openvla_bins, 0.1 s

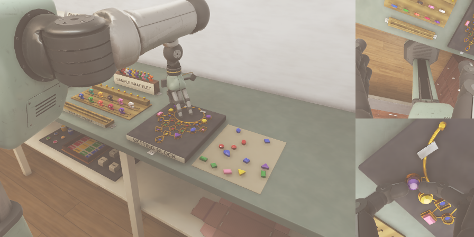R -8 -52 1140, 4 87 48, 45 42 -79, 12, tips 0 -17 129, 23 89 139, 0 13 131, -23 89 139. L -374 -462 936, 1 85 52, 94 17 -29, 126, tips 0 76 145, 23 -74 147, 0 -74 147, -23 -74 147. Base. Camera 589, -1 -85 -53

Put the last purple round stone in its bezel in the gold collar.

128 128 128 128 128 128 36 128 128 128 128 132 125 128 130 128 128 132 125 128 128 128 128 128 128 255 128 128 128 128 128 128 128 128 128 128 128 128 128 128 128
